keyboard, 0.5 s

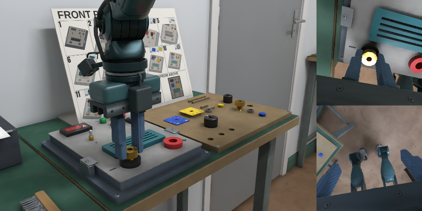R 527 -1 835, 0 100 0, 99 0 15, 110. L -52 222 466, 0 100 0, 72 0 69, 25. Base. Camera 269, 0 30 95, 100 1 0

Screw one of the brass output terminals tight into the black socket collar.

L> w1 q7 z15
